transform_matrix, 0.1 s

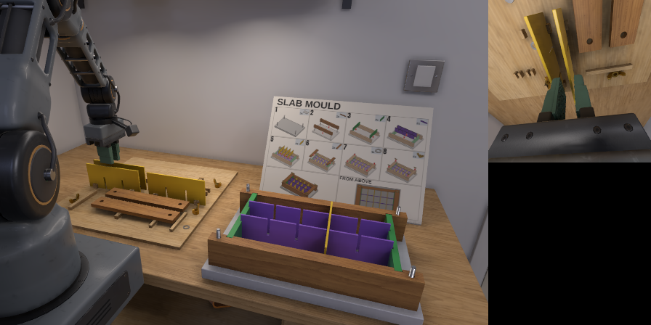R 501 205 112, 0 0 -100, -100 -1 0, 16. Base. Camera -201 -400 463, 88 27 -39, 30 -96 1
matrix: 0.010 -1.000 0.003 0.501 -1.000 -0.010 0.001 0.205 -0.001 -0.003 -1.000 0.112; gripper: 0.016
base: 0.000 0.000 0.000

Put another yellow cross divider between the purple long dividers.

matrix: 0.010 -1.000 0.005 0.501 -1.000 -0.010 0.002 0.205 -0.002 -0.005 -1.000 0.091
